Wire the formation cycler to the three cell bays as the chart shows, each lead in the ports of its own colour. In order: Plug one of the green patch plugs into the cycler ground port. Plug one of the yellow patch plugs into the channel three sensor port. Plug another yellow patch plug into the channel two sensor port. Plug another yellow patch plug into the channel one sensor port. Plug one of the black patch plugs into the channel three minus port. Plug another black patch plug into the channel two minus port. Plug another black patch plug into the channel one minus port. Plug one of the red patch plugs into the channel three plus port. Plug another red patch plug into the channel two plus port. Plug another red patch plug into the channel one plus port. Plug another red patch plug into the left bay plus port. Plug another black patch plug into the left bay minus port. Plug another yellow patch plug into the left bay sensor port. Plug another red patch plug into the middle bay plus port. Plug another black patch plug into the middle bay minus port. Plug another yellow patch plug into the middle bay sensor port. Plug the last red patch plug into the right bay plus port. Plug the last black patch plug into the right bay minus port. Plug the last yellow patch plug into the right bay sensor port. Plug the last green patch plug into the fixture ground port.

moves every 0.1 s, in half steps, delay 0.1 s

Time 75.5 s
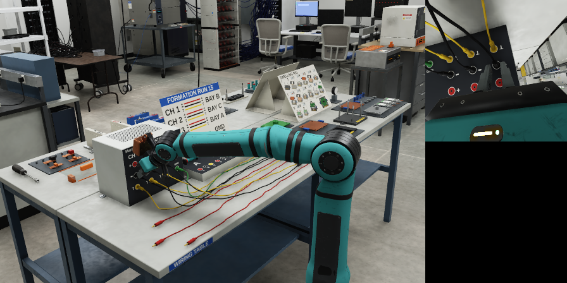C521 R426664615445567550433500426019

R584482413499448498500
R573490420499442498500
R567500425500438500500
R567504423498434501500
R573508420498432501500
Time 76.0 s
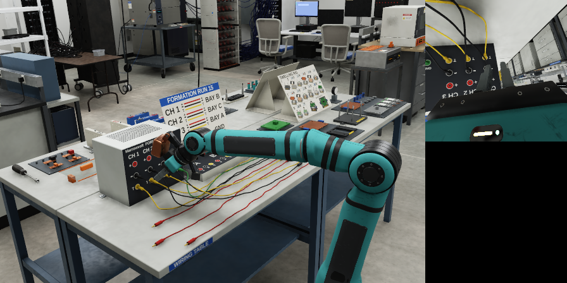C521 R446659594431567526465501406019

R575514415498428500500
R576520412500426500500
R575526413498424500500
R573534416498422500500
R571542421498422500500
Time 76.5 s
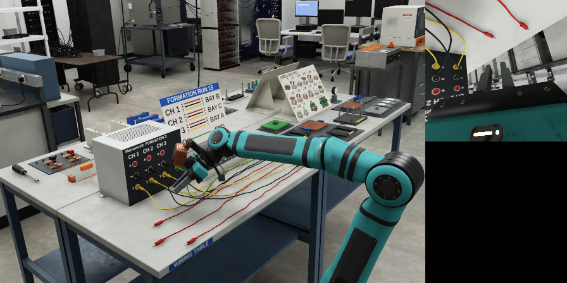C521 R462663575427567486520501402019

R567550425498422499500
R564562431498426499500
R556572441498436499500
R543578455498458499500
R529572470
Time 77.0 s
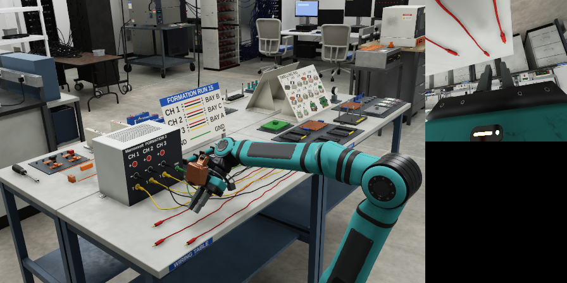C521 R476674560444567451566501425019

R516552485499492499500
R508528493
hold
hold
hold
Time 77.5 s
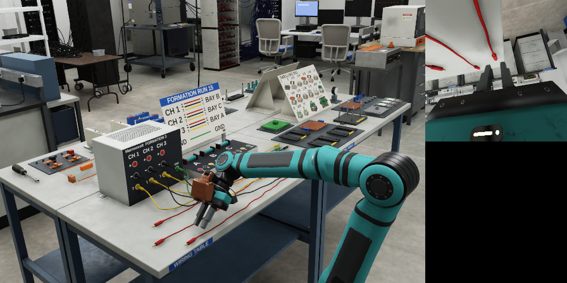C521 R480686555451566443576500435019

hold
hold
hold
R501500502
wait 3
R495500491
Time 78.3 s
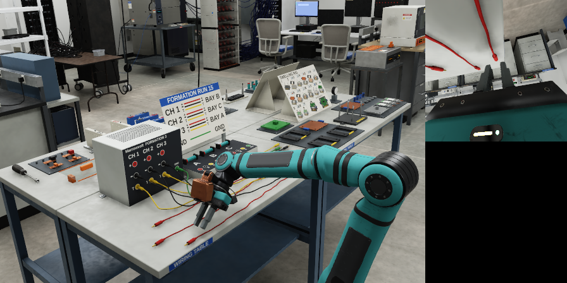C521 R480687555452567443576500435019

R487504485
R477512473
R473522465500502500500
R474532467
R482538476
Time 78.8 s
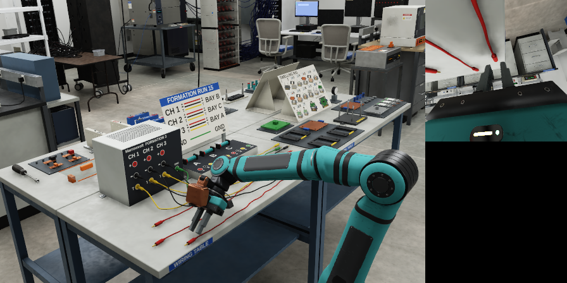C521 R476690550451567444576500435019

R490532488
R498520494
R502508499
R502500499500500500480
hold
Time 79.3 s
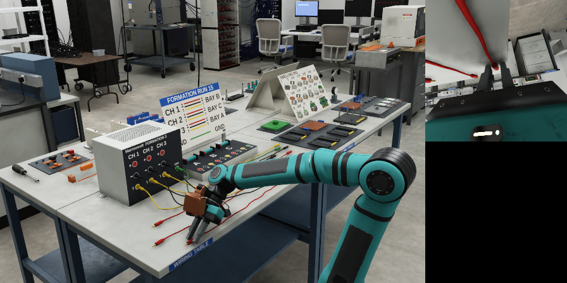C521 R474695548451567444576500435019

hold
hold
hold
R503490500
R501476502
R501442510
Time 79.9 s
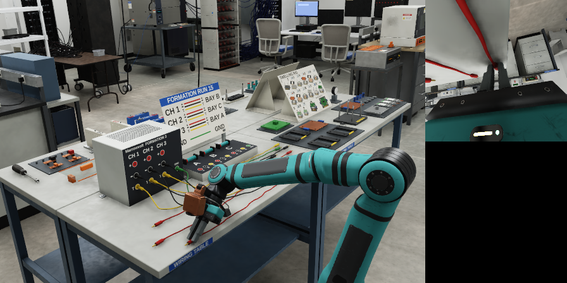C521 R474694548451567444576500435010

R501410523500502500500
R501384547500510500500
R502378570500522500500
R502392587500542500500
R501410593500560500500
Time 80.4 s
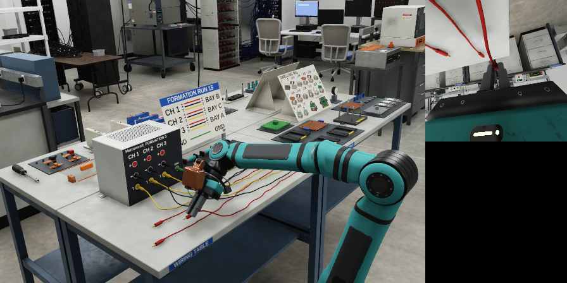C521 R474673558447567448570500428010

R501428598501572501500
R499440603502576501500
R493452609502578501500
R489458613502578501500
R485464616502578501500
